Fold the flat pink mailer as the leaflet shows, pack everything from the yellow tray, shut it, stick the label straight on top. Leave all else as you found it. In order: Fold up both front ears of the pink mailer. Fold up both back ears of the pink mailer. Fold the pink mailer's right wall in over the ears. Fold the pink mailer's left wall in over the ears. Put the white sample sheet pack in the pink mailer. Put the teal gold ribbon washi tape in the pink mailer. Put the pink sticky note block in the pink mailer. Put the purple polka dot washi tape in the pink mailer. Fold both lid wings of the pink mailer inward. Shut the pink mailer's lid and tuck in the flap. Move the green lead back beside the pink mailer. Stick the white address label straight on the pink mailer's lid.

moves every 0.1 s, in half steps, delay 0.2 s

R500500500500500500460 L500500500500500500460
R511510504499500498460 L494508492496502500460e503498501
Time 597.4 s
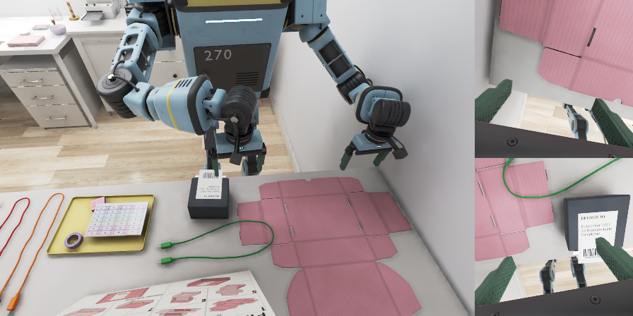C548 R503632362500600500401500486110e431586388 L604653385501600500401501486110e614623457

R529524512500502496460 L483522477488506498460e507496506
R549540518502504495460 L484532472485508500460e506500508
R563548521501506493460 L493532475484506503460
R567556524501506491467 L509532481486504508471
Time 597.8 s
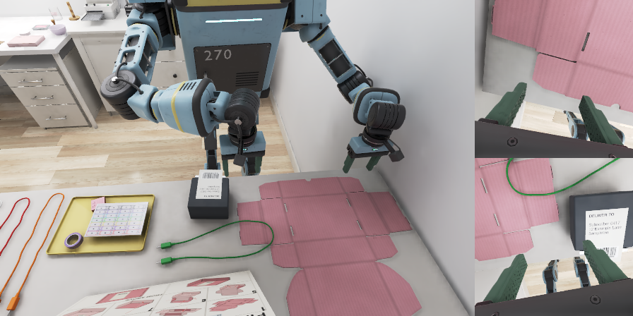C548 R509636364503600500401503488063e435589389 L602657381501600494401500490058e615623458

R562558523499504492500 L525530487489502511500
R550562520499504494500 L524522494492502508500
R536568517 L513510499
R521568513
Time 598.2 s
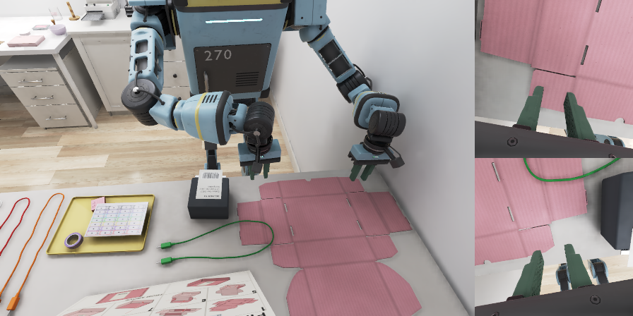C548 R522649369508600501401508491030e444596392 L605663379495599486401494492029e615624461

R510558509
R504536505
R502516504
hold
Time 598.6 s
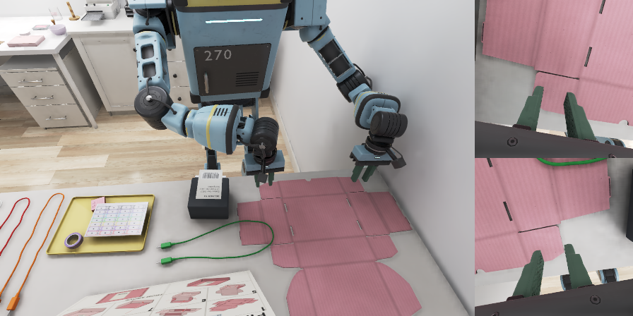C548 R525661372508600501401508492030e447602395 L606664379495599485400494493029e615624462

R500500500
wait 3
Le481516495
L497500499e462530492
Le455534491
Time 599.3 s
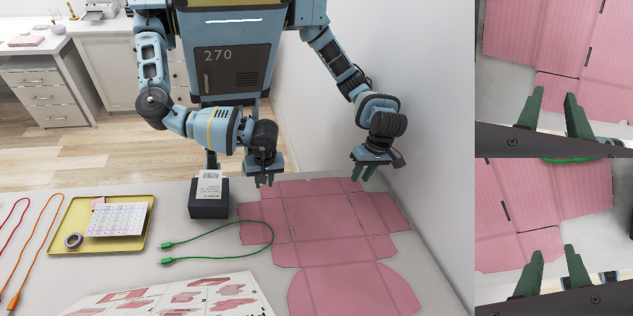C548 R525661372508600500401508492030e447603395 L606664379495599485400494493029e614625461

L500502500e455532491
L501502502503500501500e456530488
Re498494496 Le470518491
L500500500500500500500
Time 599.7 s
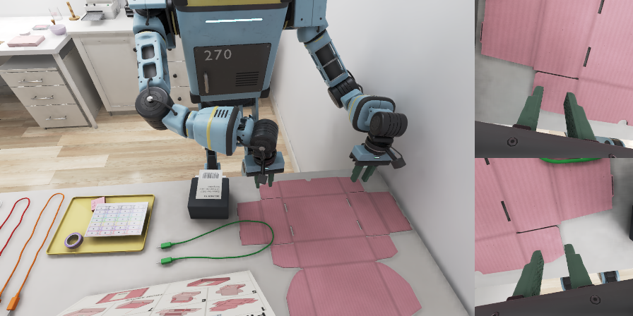C548 R525661372508600501401508492030e447603395 L605664378494599485401493493029e604632459

hold
hold
hold
R499518498499500498500 L513516501505500502500
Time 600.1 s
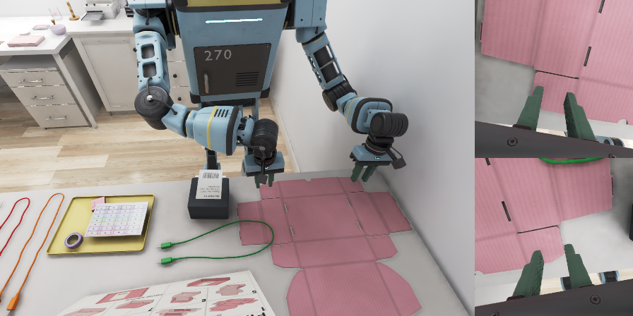C548 R525661372508600500401508492030e447602394 L606664378494599486401493492029e603633459

R498538496498500496500 L525530502509500505500
R498544494 L525534502509502505500
R500534496499500498500 L518530501508502503500
R500528500 L509528501507500501500
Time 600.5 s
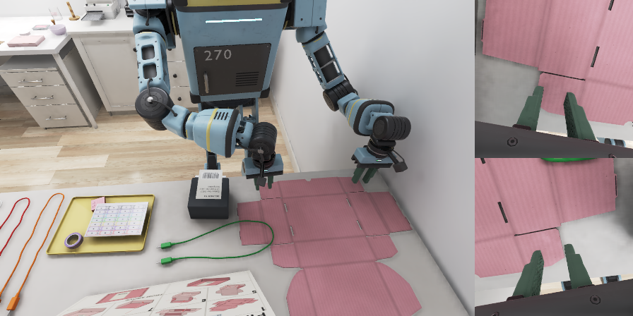C548 R525667371510600500401510492030e447605396 L609668379492599490401491492029e604632458

R500524500502500499500 L504524500
R500514500 L500514500503500501500
R500506500
hold
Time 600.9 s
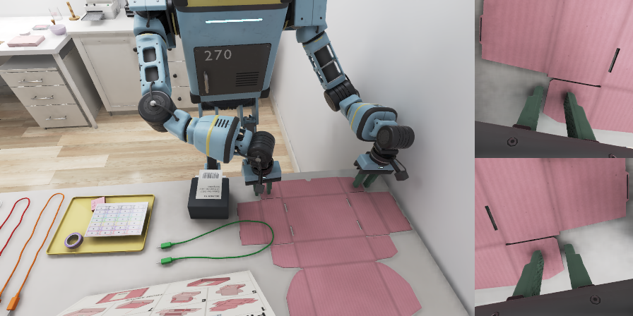C548 R525672371511599501401511492030e447607397 L611673379491599494401490492029e604631457

L500506500500500500500
R502506499 L498506501
R509504501 L491504499
R514504498 L484502498
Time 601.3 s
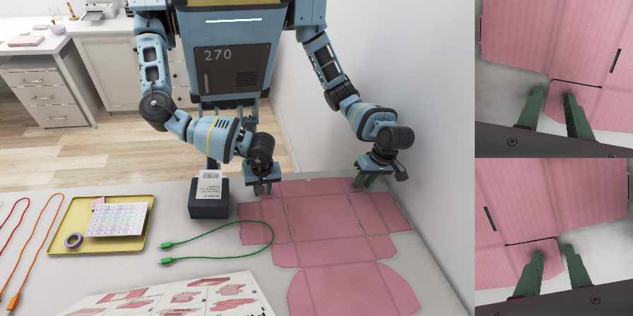C548 R525672371510599501401510492031e448607397 L611673379491599494401491492030e604631457

R508502488 L476502489
R497502477 L475502478
R486502467 L474502470
R481502467 L471502469
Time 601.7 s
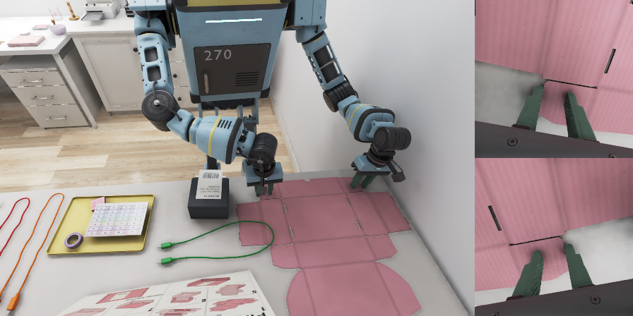C548 R525672369509600501401510492031e449606397 L608673377492599494401491492030e602632455

R488502477 L478502479
hold
hold
R503502497
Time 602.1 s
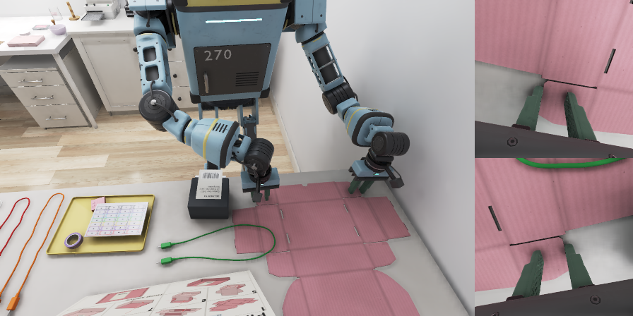C548 R522672365510600501401510492031e448606396 L605673373492599494401491492031e600631451

hold
R506502499499498498500 L492502501
R511502500 L490502502499498503500
L490502502
R512500502 L489500500
R512498502 L489498500
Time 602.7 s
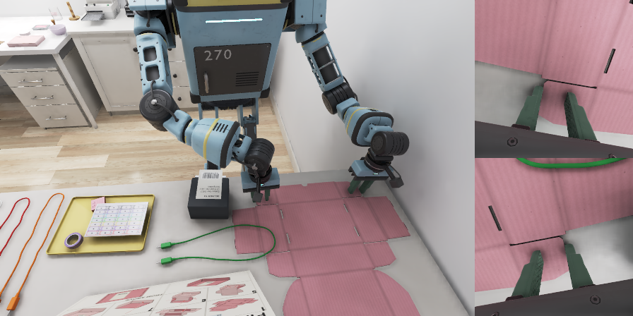C548 R523672365509600501401509491032e449606396 L605673373492599494401491491031e600631452

R512494502 L488494498
R512484502499498494500 L487484499501502506500
R514472503501498491500 L487476499499502509500
R521464504500500489500e492486492 L482470499499502509500
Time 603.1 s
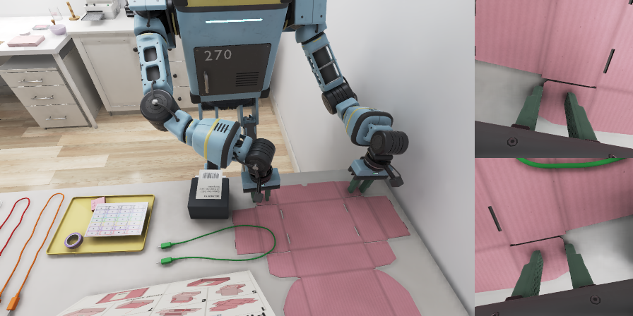C548 R523672364509600501401509491032e448605396 L605672373492599494401492491031e600631451

R524462505502500488500e494484492 L478466499500502511500
R528462505502500488500 L472466497498502512500
R528470505502500488500 L475474498498502512500e503496497
R508490503497498488500 L497494499496502511500e518492507
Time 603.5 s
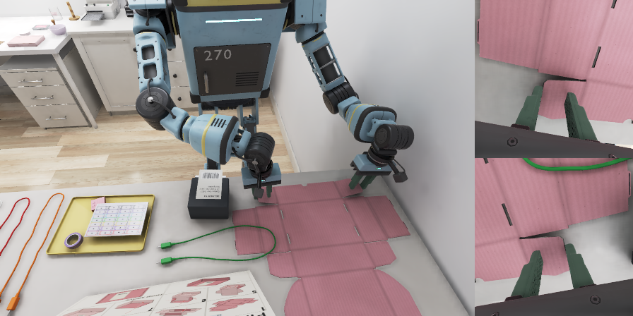C548 R524665364512599501401512491032e447603395 L603666373488599494401488491031e601630450

R483512501494498487500 L520516502494500511500
R474524500495500489500 L525524502496500511500
R480524498494500492500 L520522500497500508500
R491530499492500492500 L511530500496500506500
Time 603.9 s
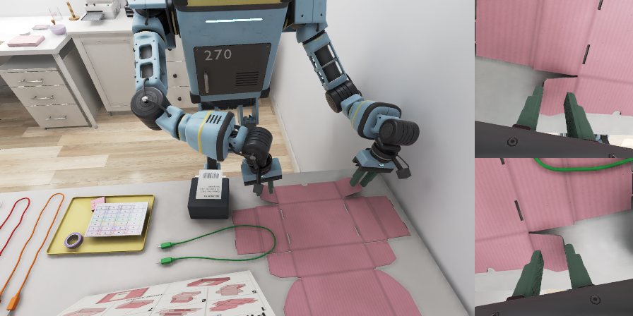C548 R523663365520598499402520490030e440604395 L604665374481598491402480492029e604629452

R499536503492500492500 L503536501498500505500
R510520502492500492500 L489520500496500506500
R519496503493500494500 L482494499493500505500
R522474501491500495500 L480474500493502503500
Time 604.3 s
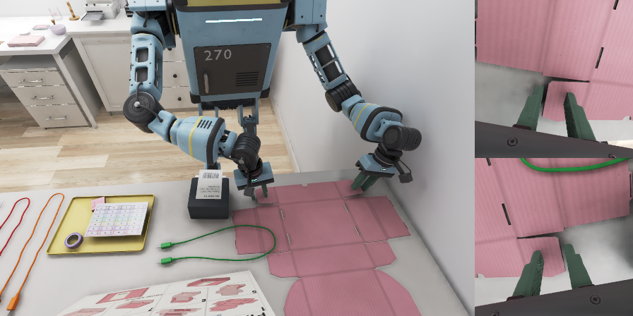C548 R522670365525597494404525489030e437608397 L605671373476597489403476493029e603630454

R526462504492498492500 L476464499491502504500
R532458504493498494500 L469464498493502505500
R536464504494500496500 L464466498495500504500
R541466504 L462468497496500502500
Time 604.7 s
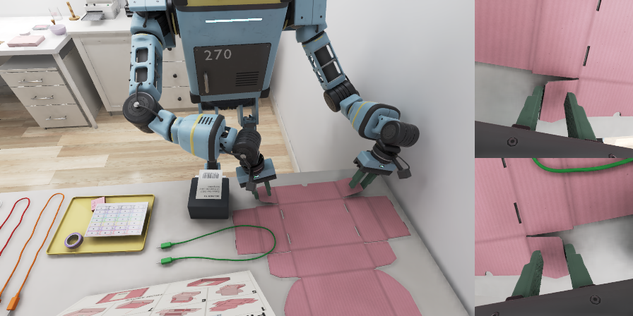C548 R526664365529595489405528487031e437607396 L601665373474595483404473495030e603631456

R543472503499500498500e534482494 L457474497
R552480504498498496500e541486495 L450482495499502503500e491504493
R558492503499498494500e545496503 L443492494499502507500e499500498
R563508506501498491500e550506511 L437506494500502511500e493504499
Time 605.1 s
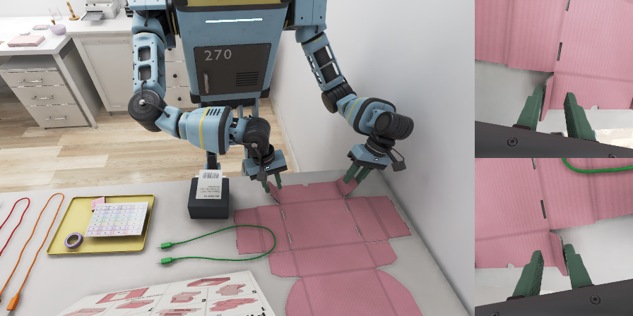C548 R535657366531594486405529486031e445603395 L593658372473594481404472496030e600632454

R566516507502498490500e553508517 L435518495502502510500
R559536505507498491500e553516521 L440536497507502510500
R547548504511498491500e547520523 L453548496509500511500
R531552502511500491500e535520522 L468552496509500511500
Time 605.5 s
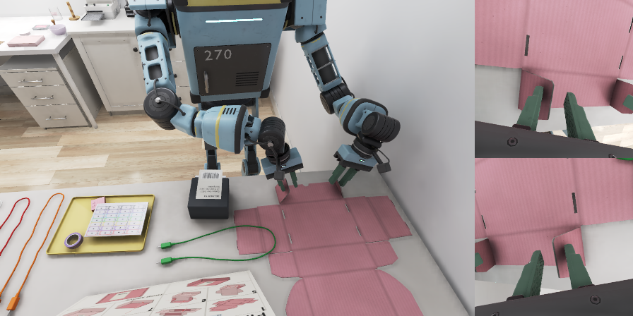C548 R548659367537592488407535485031e456605398 L579660371467593482406466497030e596634453

R516542502508500492500 L484542498506500508500
R498502501498500501500 L500502500497500499500
R485466500488502507500 L514466503489500489500
R476448495483502512500 L527446502485498485500
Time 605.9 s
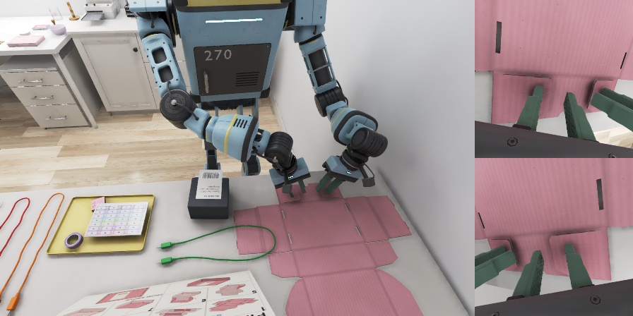C548 R554668368541591494409540488030e461608401 L574669371461591487409460495029e594635453

R470444496486502513500 L531444502485496485500
R457446497491504515500 L538450503487496486500
R446448495496506517500 L544454501489498485500
R436460493498514516500e463472479 L536464493492498486500
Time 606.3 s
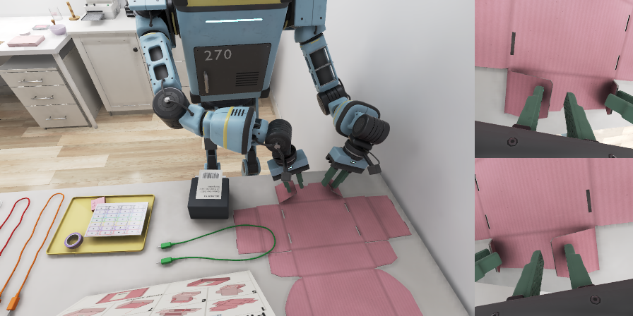C548 R548657367533593484406531485030e455603397 L579658371471593477405470497030e599634456

R428470489502524514500e457478481 L522476480494496485500
R417480488504532514500e452486486 L509488459500496485500
R408484487504538514500e450490491 L496494441504498483500
R405482486504540514500e449490493 L480498424509500485500
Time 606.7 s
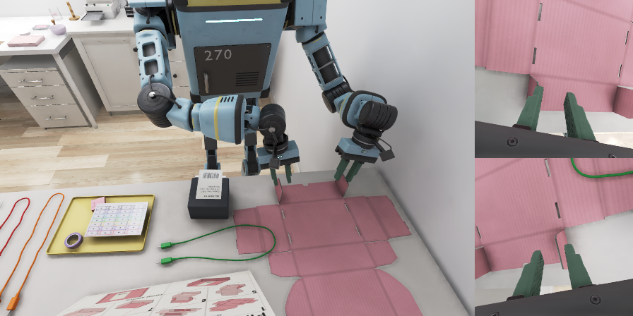C548 R534649365520596480402520498030e446598392 L586652369482594471402480497029e601631452

R406484488504542514500e450490495 L467504418513502486500
R404486489504542514500 L466506430513504490500
R404486489504542514500 L472504449510504493500
R402488490506542513500 L484502472505502496500
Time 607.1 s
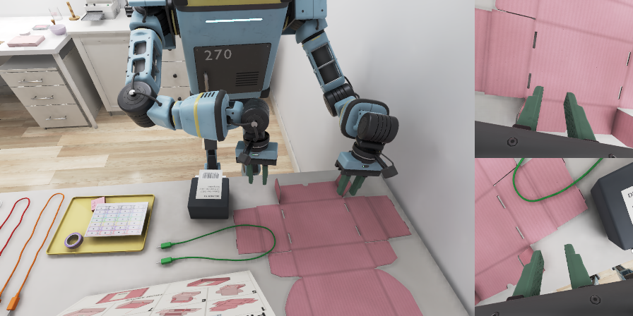C548 R513645363504598479405510528030e434596391 L581652352492597479400491496029e593622434

R400492490505542511500
R400498490503542507500e436498508 L500500500500500500500
R398504489502544506500e433498511
R394510486502544504500e429502517
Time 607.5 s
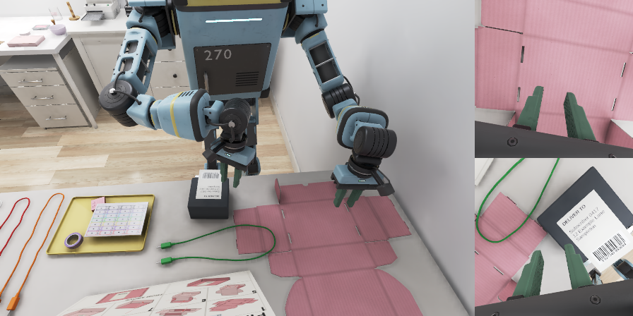C548 R492643360490598482417502556030e422596392 L579652347494598482400494497029e591619430

R395514488501544502500e429504522
R395516488500544500500
R395516488500544500500
R395516488500544500500
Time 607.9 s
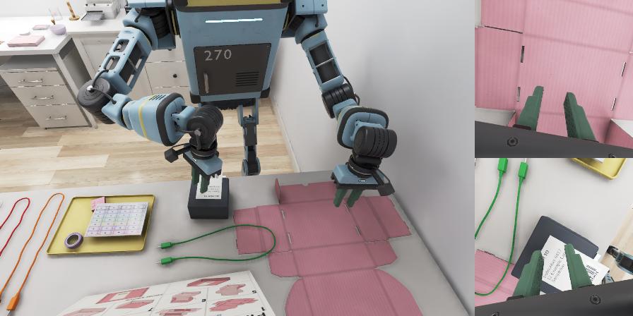C548 R469645357483598488440500580030e406597396 L579652347494598483400493497029e591619430

R395516488500542500500
R401514488501540502500e445492530
R408514489501538502500e455490526
R426510490498530501500
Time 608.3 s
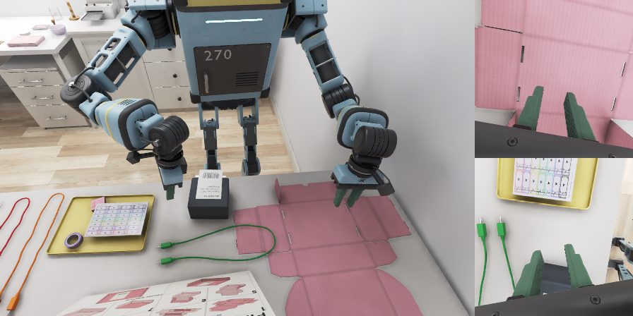C548 R447649354481598494469500595030e393597403 L579652347494598483400493497029e591619430

R447510494500522500500 L500502500
R472504497500512500500
hold
hold
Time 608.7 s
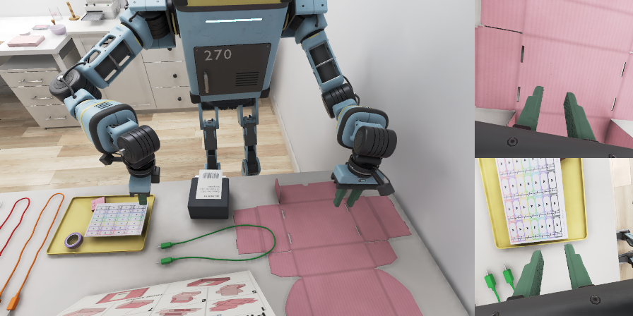C548 R432651352480598498489500599030e388596407 L579652347494598483400493497029e591619430

hold
hold
hold
Le489506500
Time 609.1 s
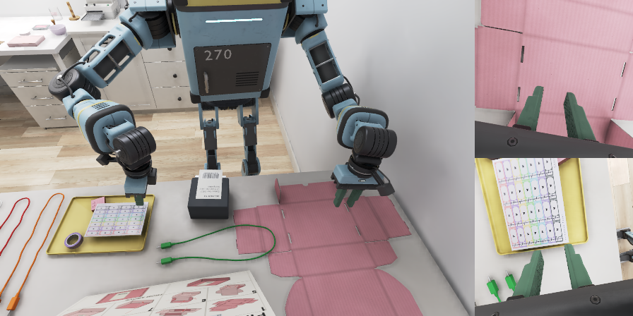C548 R432651352479598498490500599030e388596407 L579652347494598483400493497029e591619430

Le473514498
Le462518497
L498502501e455518497
Le455514495
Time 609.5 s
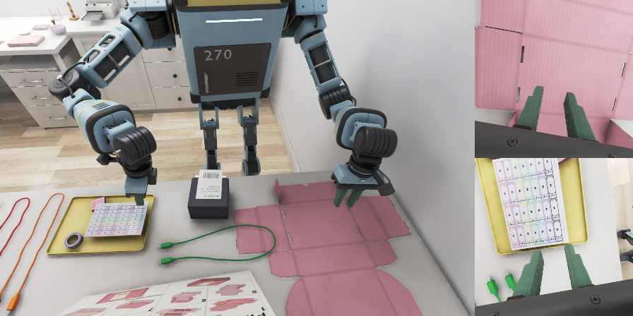C548 R432651352479598498490500599030e388596407 L579652347494598482400493497029e586622430

Le455512495
L500502500e465508495
Le482504499
hold
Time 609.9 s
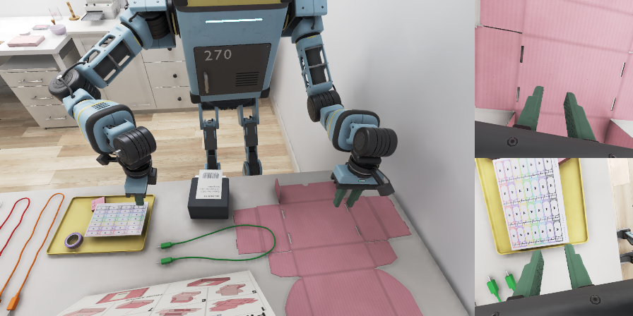C548 R432651352479598498490500599030e388596407 L579652347494598482400493497029e577624429

hold
hold
hold
B504501501
L500500500500502500500 B515505504
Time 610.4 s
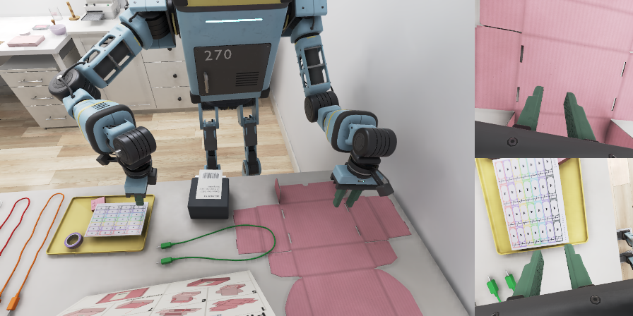C548 R432651352479598498490500599030e388596407 L579652347494598482400494497029e576624429

B530511509
B543516513
B550518515
B550518514
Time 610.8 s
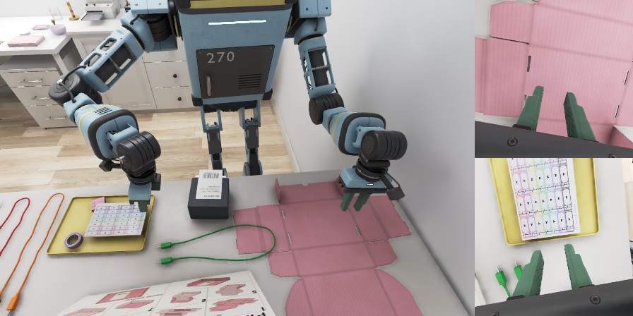C548 R441651341480598497487500599030e395596394 L587652339495598482400494495029e583624420

B543516513
B532512510
B517506505
hold
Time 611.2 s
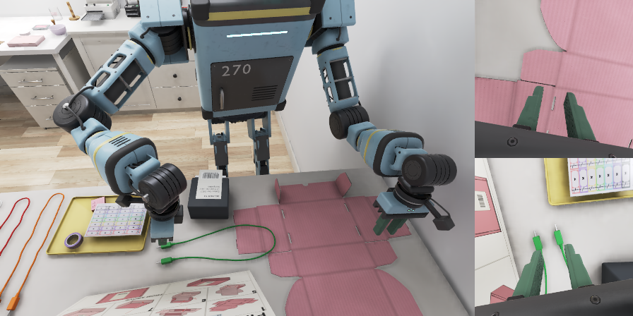C548 R457651320479598497484500599030e408596372 L603653324495598482401493492029e595624406

hold
hold
hold
hold
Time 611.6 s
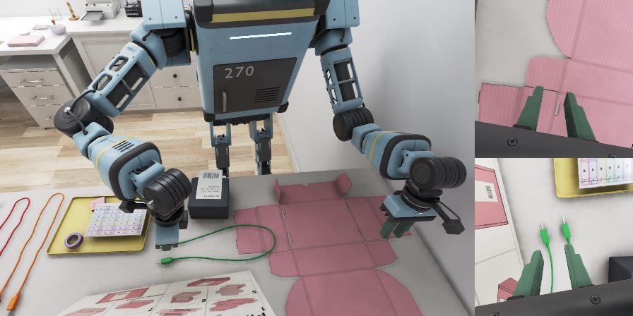C548 R457651320480598496483500599030e409596371 L603652324495598482401494492029e596624405

hold
hold
hold
R500500500
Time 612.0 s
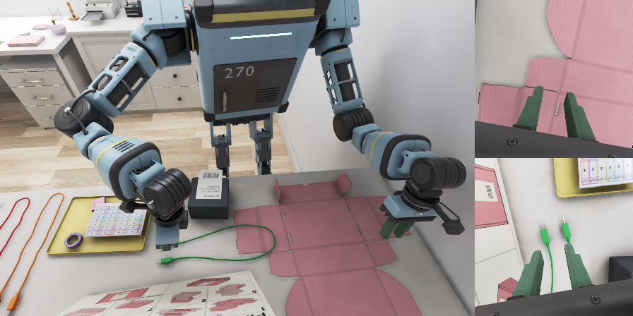C548 R457651320480598496483500599030e409596371 L603652324495598482401494491029e596624405

R500500500500500500540
R496514500500498500540
R487534501501498497540
R481552502501498497531
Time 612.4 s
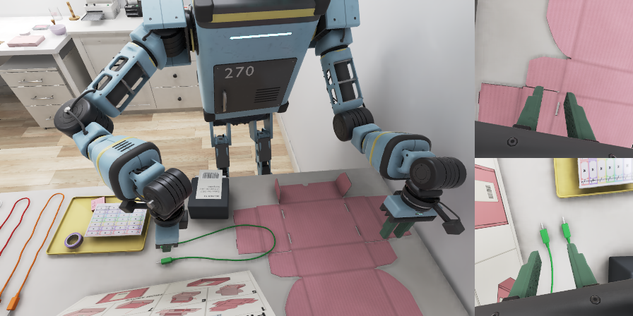C548 R457651320480598496483500599044e409596371 L604652324495598482401493491029e596624405

R478558501500498496500
R482556499
R488548498499498498500
R494542501
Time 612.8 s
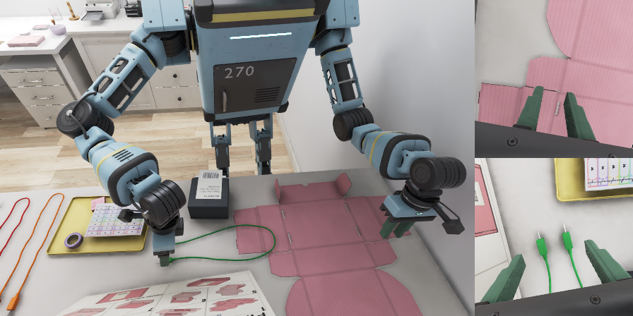C548 R453663320482598497482500598083e407600374 L604652324495598482401494491029e596624405

R498538501
R500526500
hold
hold
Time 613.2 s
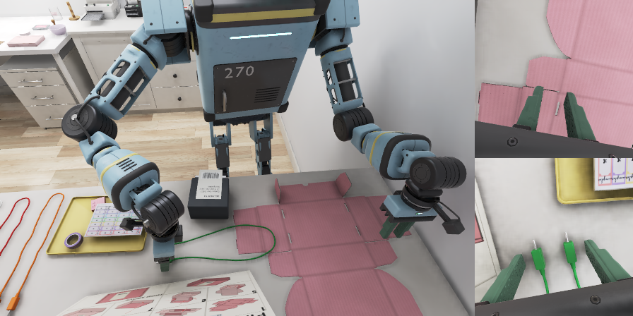C548 R452671320482598496481500598083e408603375 L604652324495598482401494491029e596624405

R500500500501500497460
R500500500502500499460
R498500501500500500460
R500500500500500500460
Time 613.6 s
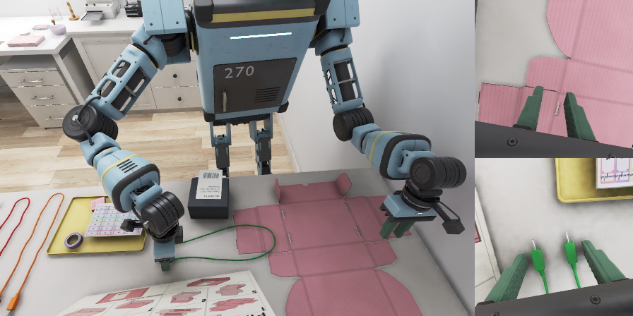C548 R452671320483599497481500598061e408603376 L604652324495598482401494491029e596624405

R500500500500500500472
hold
hold
hold
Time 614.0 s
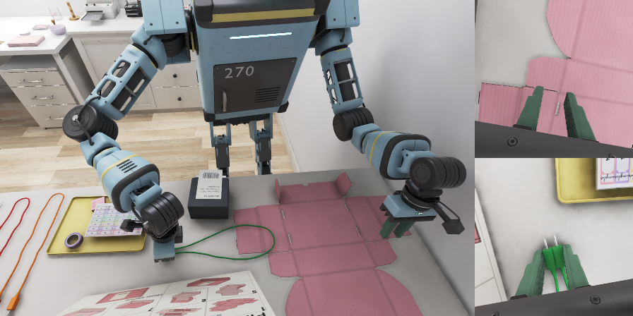C548 R452671320483598497481500598026e408603376 L604652324495598482401494491029e596624405

hold
R500500500500500500504
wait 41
R491494495
R481482486500498500500
R463480479500496500500e485478500
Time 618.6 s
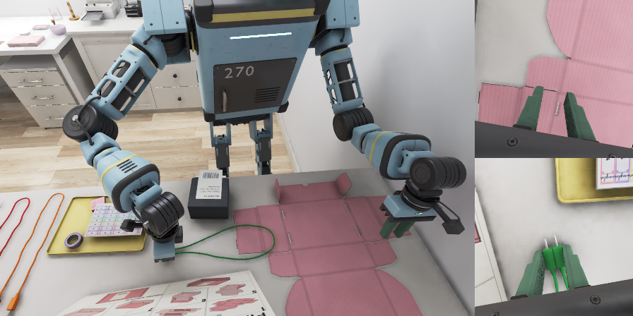C548 R451671319483598497481500598026e408603376 L604652324495598482401493491029e596624405

R445488473500496500500
R425496471
R413500474
R403500481500502500500
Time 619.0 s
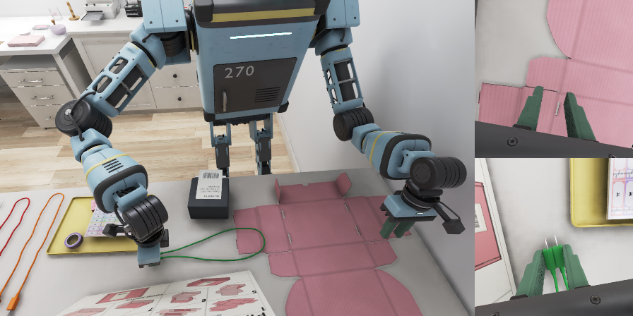C548 R440668314483599497479500598026e404599376 L604652324495598482401493491029e596624405

R400500486
R399500487500504500500
R400502486e477484512
R407502485498504501500e482484510
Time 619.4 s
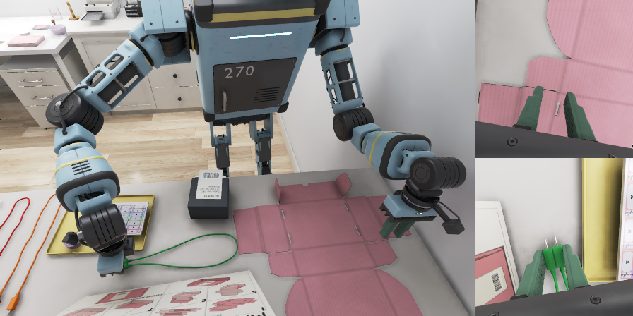C548 R419668310484599497480500598026e398597380 L604652324495598482401493491029e596624405

R417502488
R431506492501502502500
R448518496
R471516497
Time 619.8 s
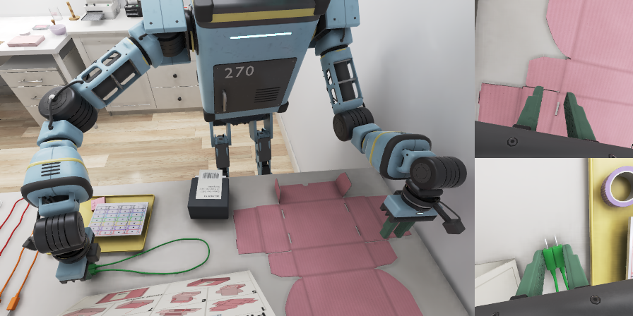C548 R403669307483599497482500598026e395595382 L604652324495598482401493491029e596624405

R488508498
hold
hold
hold
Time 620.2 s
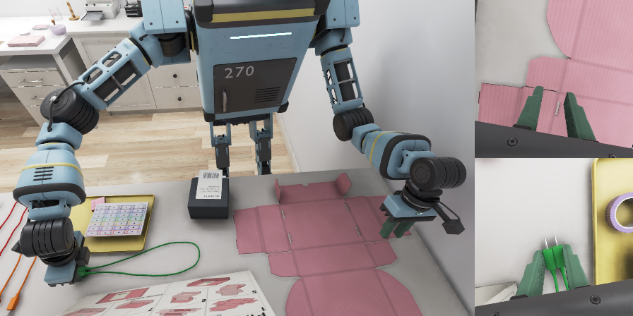C548 R397671307483598497483500598026e396595382 L604652324495598482401494491029e596624405

hold
hold
hold
hold
hold
hold
hold
hold
hold
R500500500
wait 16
R500500500500500500511
hold
hold
hold
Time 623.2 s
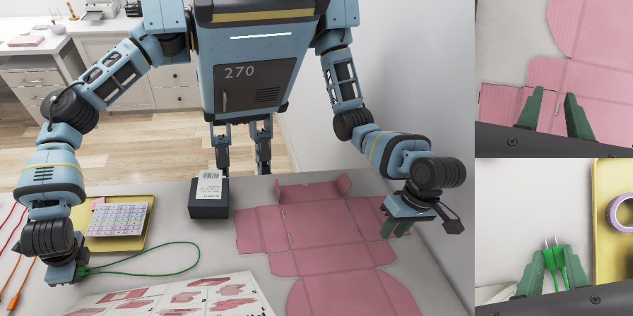C548 R397671307483598497483500598037e396595382 L604652324495598482401494491029e596624405

hold
R503484501
R507462501
R519450503498496501500
R533452510498488501500
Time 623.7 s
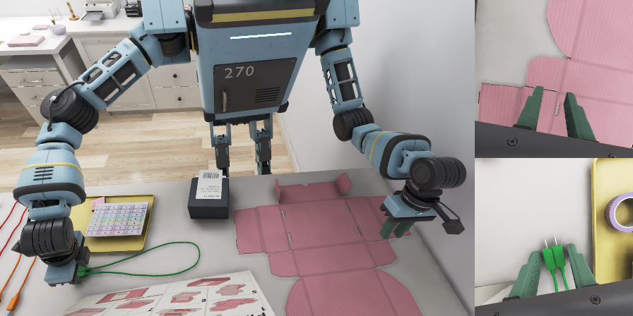C548 R397670307483598497482500598037e396595382 L604652324495598482401494491029e596624405

R553454517499480503500
R572452521500474504500
R591460520502466504500e497486497
R603474517501460502500e508494488
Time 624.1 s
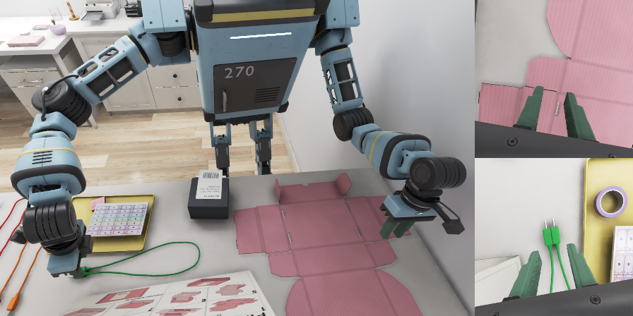C548 R406658310482598494472501596037e391590385 L604652324495598482401494491029e596624405

R610490514502456499500e518506481
R612498513501456497500e525512478
R614502512502456499500e532516473
R614502512502454499500e537516469
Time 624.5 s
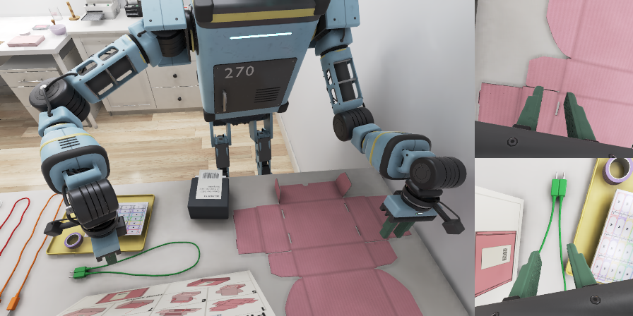C548 R428653313483598489445500583037e394591381 L604652324495598482401494491029e596624405

R614504512504454498500e542516467
R613500510501454497500
R613500510501454497500
R614502512502454499500
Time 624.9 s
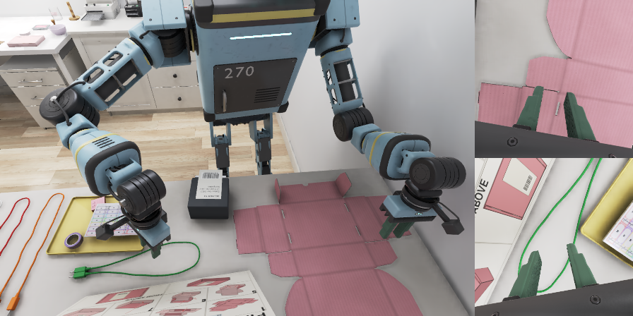C548 R453654316488598485420499560037e403594375 L604652324495598482401494491029e596624405

R616502511502456499500
R619504510501456497500e569510464
R625510503502458495500e578508464
R628514495506460493500
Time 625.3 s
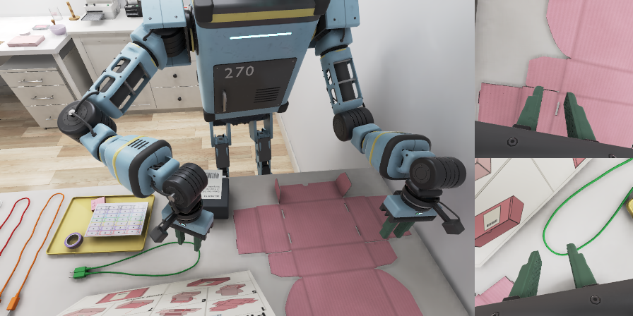C548 R478654319494598483404499529037e417598367 L604652324495598482401494491029e596624405

R627518487507466491500
R623522482507472491500
R610520481507478491500 L513514501503500501500
R591516483505482491500 L529534503508500503500
